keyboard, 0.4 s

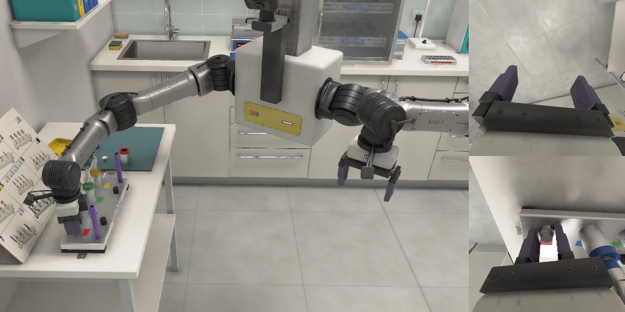R -436 799 913, 0 100 0, -23 0 97, 29. L 299 548 772, 0 100 0, -84 0 54, 94. Base. Camera 851, 1 53 85, 100 -2 0

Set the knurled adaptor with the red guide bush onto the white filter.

R> r11 z21
